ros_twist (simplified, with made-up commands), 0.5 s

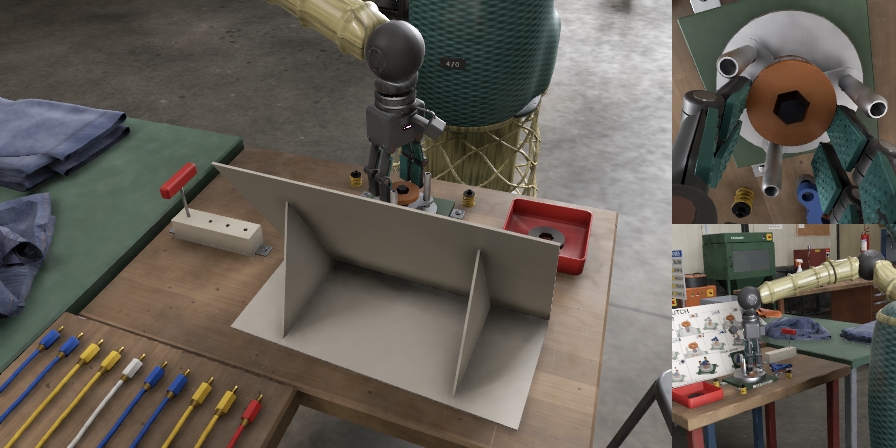R 736 31 78, 0 0 -100, 85 -53 0, 56. Camera 1534 289 658, -71 -34 -62, -38 92 -7

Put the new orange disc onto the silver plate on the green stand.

twist: {linear: {x: -0.001, y: -0.001, z: -0.031}, angular: {x: 0.00, y: 0.00, z: 0.00}}
gripper: {position: 0.046}
